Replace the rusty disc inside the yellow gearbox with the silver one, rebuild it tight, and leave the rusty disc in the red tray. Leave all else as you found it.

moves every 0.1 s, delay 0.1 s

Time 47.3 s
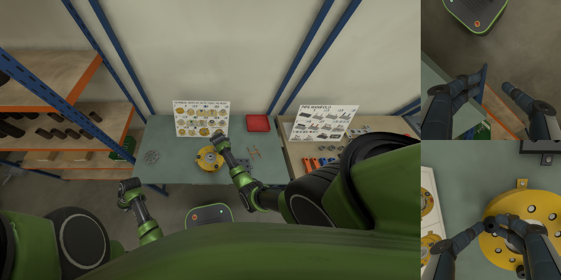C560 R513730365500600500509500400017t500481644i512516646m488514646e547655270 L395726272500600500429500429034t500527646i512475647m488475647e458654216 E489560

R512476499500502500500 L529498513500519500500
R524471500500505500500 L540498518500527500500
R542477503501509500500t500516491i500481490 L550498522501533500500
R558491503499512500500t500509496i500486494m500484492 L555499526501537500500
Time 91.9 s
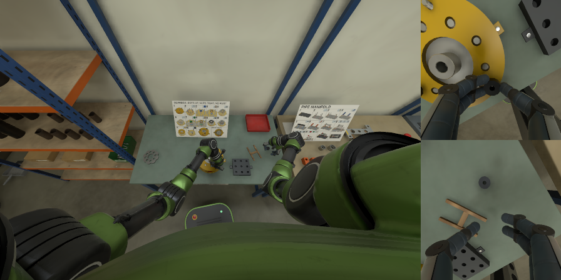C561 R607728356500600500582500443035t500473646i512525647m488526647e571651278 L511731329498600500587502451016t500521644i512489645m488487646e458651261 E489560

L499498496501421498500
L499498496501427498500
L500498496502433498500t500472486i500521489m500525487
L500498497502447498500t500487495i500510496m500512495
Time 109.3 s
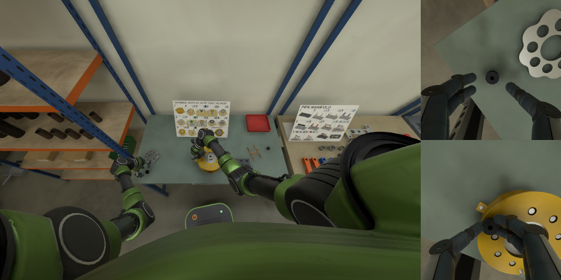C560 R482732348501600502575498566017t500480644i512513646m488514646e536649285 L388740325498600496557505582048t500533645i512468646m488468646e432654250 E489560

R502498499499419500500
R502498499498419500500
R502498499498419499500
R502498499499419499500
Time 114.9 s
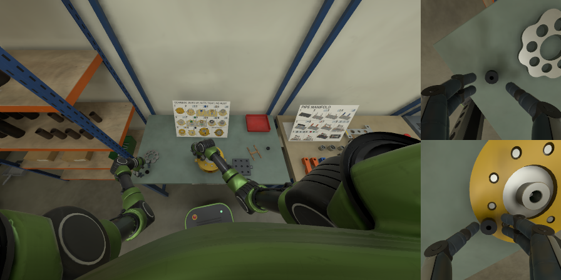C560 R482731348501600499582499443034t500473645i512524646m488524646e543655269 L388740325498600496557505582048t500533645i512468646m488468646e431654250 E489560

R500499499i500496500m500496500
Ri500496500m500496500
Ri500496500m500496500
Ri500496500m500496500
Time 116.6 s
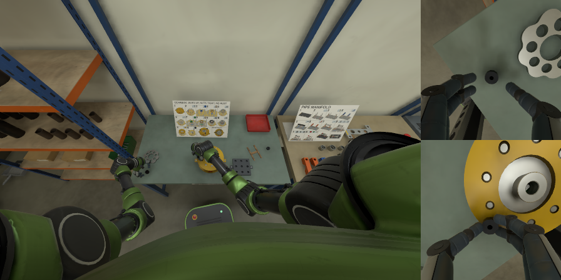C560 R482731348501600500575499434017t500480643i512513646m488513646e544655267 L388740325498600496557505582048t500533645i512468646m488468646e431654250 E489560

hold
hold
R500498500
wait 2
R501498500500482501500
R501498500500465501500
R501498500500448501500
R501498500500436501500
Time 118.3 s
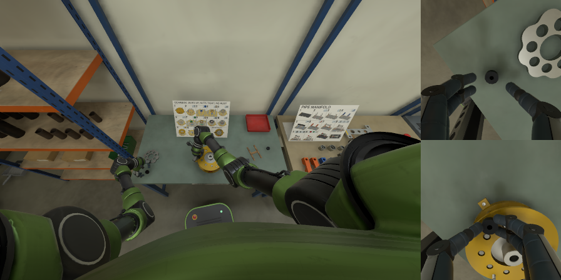C560 R481731348500600502528498596017t500479643i512512646m488513646e528643295 L388740325498600496557505582048t500533645i512468646m488468646e431654250 E489560

R501497498498419499500
R501498498499419499500
R502498498499419498500
R502498498500419498500
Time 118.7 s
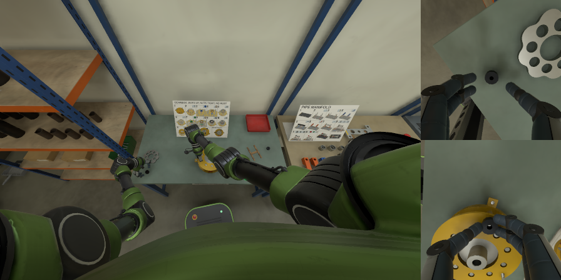C560 R481731348498600501442498582017t500479643i512512646m488512646e519637299 L388740325498600496557505582048t500533645i512468646m488468646e432654250 E489560

R502498498500419498500
R502498498500419498500
R502498499500420498500
R503498499501420499500
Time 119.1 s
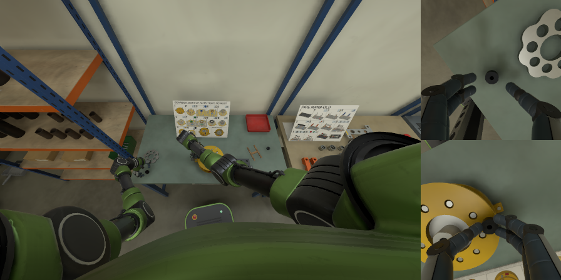C560 R481731348498600500401498517017t500479643i512512646m488513646e518640293 L388740325498600496557505582048t500533645i512468646m488468646e432654250 E489560

R503498499501420499500
R503498499501419499500
R503498500501419499500
R502498500502419499500
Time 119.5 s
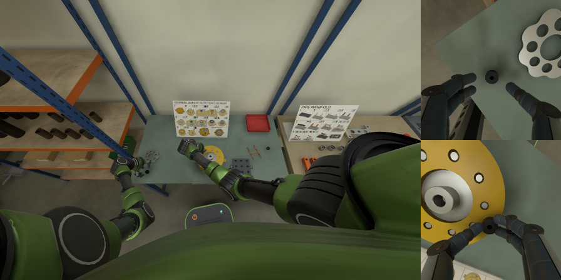C560 R481731348499600499425498434017t500479643i512512646m488513646e527649280 L388740325498600496557505582048t500533645i512468646m488468646e432654250 E489560

R502498500502421500500
R502498500502427500500
R502498500502433501500t500528487i500475487m500475487
R501498501502446501500t500514495i500487495m500487495
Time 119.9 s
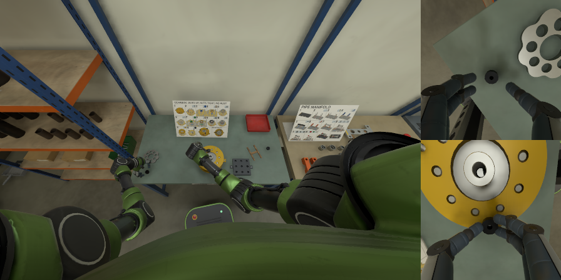C560 R481731347501600498511498401017t500479643i512512646m488513646e540654269 L388740325498600496557505582048t500533645i512468646m488468646e431654250 E489560

R501498501502462501500t500499500i500500501m500500501
R501498501502479501500t500498500i500501500m500501500
R501499500501490501500t500497500i500502499m500502499
Rt500497500i500502499m500502499
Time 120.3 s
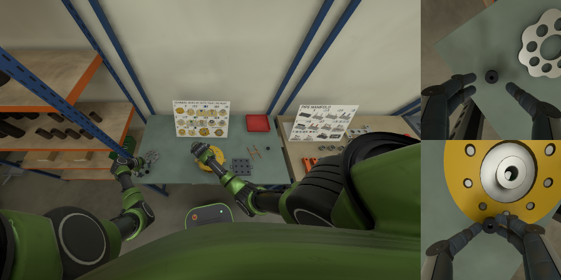C560 R481731348501600500542500409022t500477644i512516647m488516647e542655267 L388740326498600496557505582048t500533645i512468646m488468646e431654251 E489560

Rt500495500i500508499m500509499
Rt500497501i500510500m500510500
Rt500499501m500510500
Ri500504500m500504500
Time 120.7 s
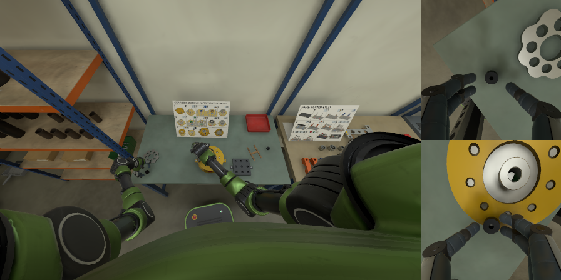C560 R482731348500600500544500410034t500473644i512524646m488524646e543655266 L388740325498600496557505582048t500533645i512468646m488468646e431654250 E489560

R501499498t500501501
R501500498m500499500
R501500498t500500501
hold
hold
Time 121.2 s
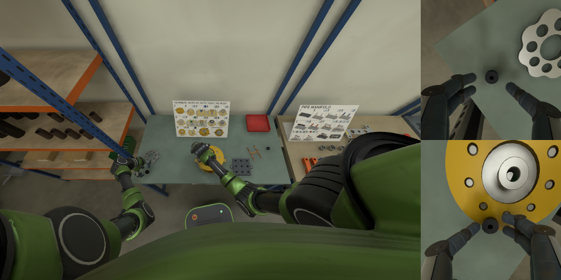C560 R482731347500600500544500410036t500473645i512526646m488526646e543655266 L388740325498600496557505582048t500533645i512468646m488468646e431654250 E489560

R501500499500503500500
R501499499500518500500
R501498498500535500500
R500497499500550500500
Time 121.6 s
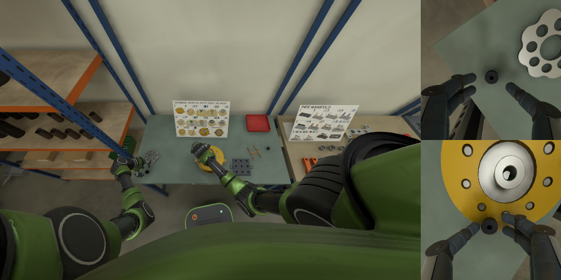C560 R482731347500600500535500406036t500473646i512526646m488526646e543655266 L388740325498600496557505582048t500533645i512468646m488468646e431654250 E489560

R500497500500563500500
R500496501501572500500
R500497501501578499500
R500497501501580499500
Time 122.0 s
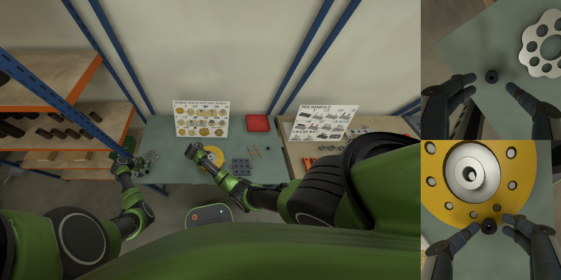C560 R482730347499600499457498410036t500473646i512526646m488526646e534653273 L388740325498600496557505582048t500533645i512468646m488468646e431654250 E489560

R500498501501580499500
R501498500500580499500
R501498500500580499500
R502498500499581499500
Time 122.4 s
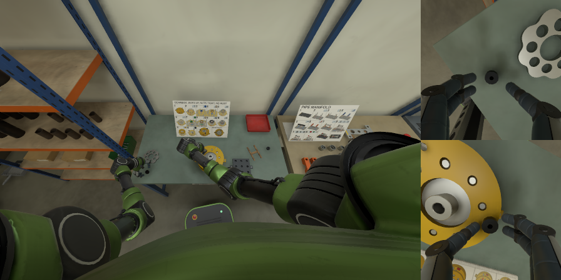C560 R481730347498600501403499477036t500473646i512526646m488526646e523646284 L388740325498600496557505582048t500533645i512468646m488468646e432654250 E489560

R502498499498581499500
R503498499498581499500
R503498499498581500500
R503498499498581500500
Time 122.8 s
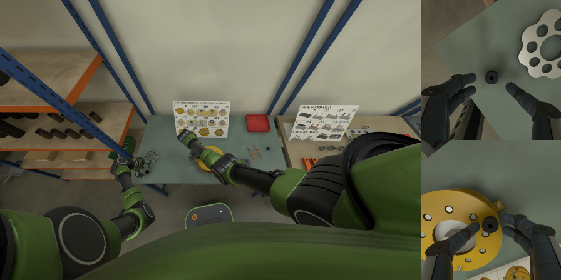C560 R482730348500600502421499561036t500473646i512526646m488526646e518638296 L388740325498600496557505582048t500533645i512468646m488468646e432654250 E489560

R502498498498581501500
R502498498498581501500
R501498498499580502500
R501499497499580502500
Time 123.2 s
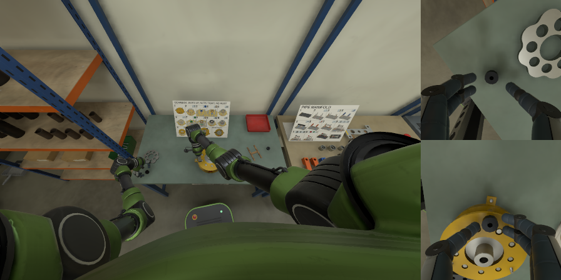C560 R482730348501600502499498600036t500473646i512526646m488526646e525641297 L388740325498600496557505582048t500533645i512468646m488468646e432654250 E489560

R501499497499581502500
R501499497499581502500
R501498498500581503500
R500499498500581503500
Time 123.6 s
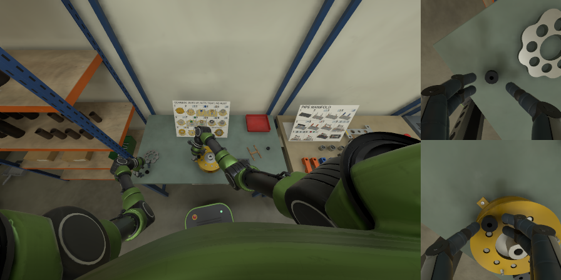C560 R482730348503600500577498564036t500473646i512526646m488526646e535649286 L388740325498600496557505582048t500533645i512468646m488468646e431654250 E489560

R500499498501581503500
R500500498501580502500
R499501498502574502500
R499501499502569502500
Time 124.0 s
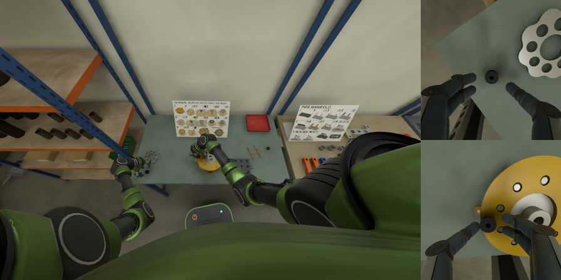C560 R482731347503600499600497491036t500473646i512526646m488526646e541653276 L388740325498600496557505582048t500533645i512468646m488468646e431654250 E489560

R498500500503555502500i500496501m500496501
R498499500502538502500
R499499500502521502500i500495500m500496500
Ri500494500m500494500
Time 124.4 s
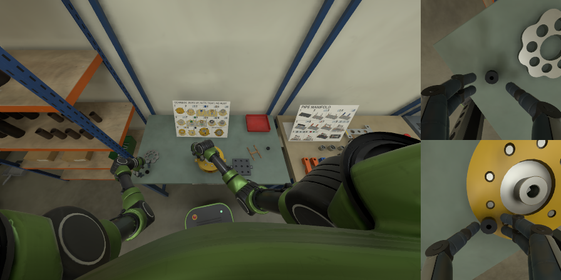C560 R482731347501600499578499438033t500473646i512523647m488523647e544655268 L388740325498600496557505582048t500533645i512468646m488468646e431654250 E489560

R501499499501504501500i500494500m500494500
Ri500494500
Ri500494500m500494500
Ri500494500m500494500
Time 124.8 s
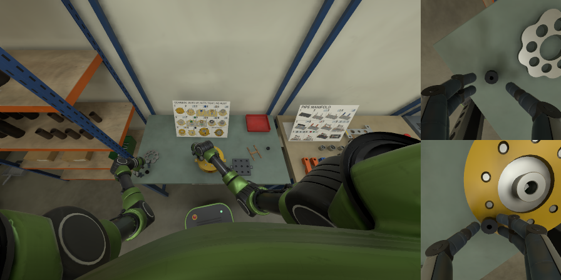C560 R482731347500600500575500433026t500473646i512516647m488517647e544655267 L388740325498600496557505582048t500533645i512468646m488468646e431654250 E489560

Ri500494500m500494500
Ri500499500m500494500
R500500500t500507499i500495498m500495498
Rt500518494i500486494m500487494
R500500500500497500500t500530486i500477488m500478488
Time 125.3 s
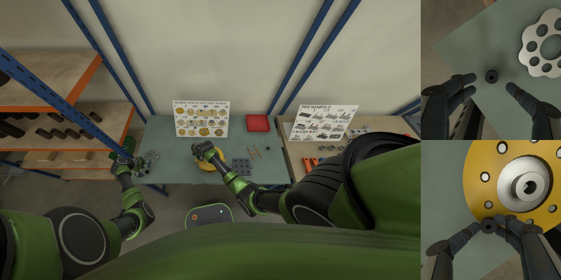C560 R482731347500600500575500433019t500476645i512512647m488512647e544655267 L388740325498600496557505582048t500533645i512468646m488468646e431654250 E489560

R500499500500482500500t500534482i500472485m500473485
R501499500500465500500t500530485i500474486m500475486
R501498500500450500500t500525489i500477489m500478489
R501498500500437500500t500523490i500479490m500480490
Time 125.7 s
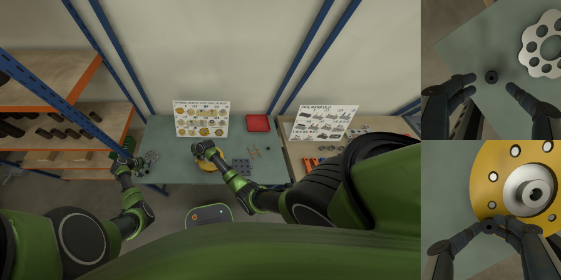C560 R482731347501600500591499458017t500478644i512512646m488512646e543655269 L388740325498600496557505582048t500533645i512468646m488468646e431654250 E489560

R500498500500428501500t500526489i500477489m500478489
R500498500500422502500t500525489i500478489m500479490
R500498499499420502500t500527488i500476488m500477489
R499498499499420502500t500531485i500473486m500474487
